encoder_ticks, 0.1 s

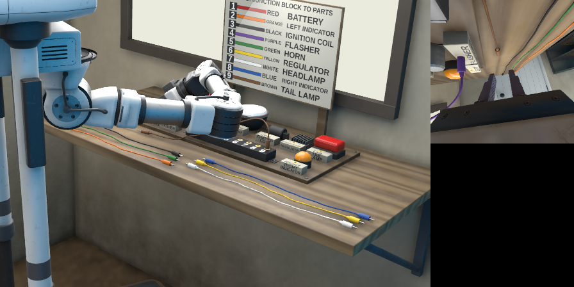R joints 20 81 -88 90 127 -67 113, 633 376 78, -48 61 -63, -79 -62 0, 29. Torso joints 628. Base. Camera -218 -1372 727, 49 80 -36, 86 -51 5
2274,2971,1042,3077,3494,1289,3331,29,628,0,0,2048

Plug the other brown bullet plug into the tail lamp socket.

2287,2920,1019,3094,3485,1361,3332,29,628,0,0,2048
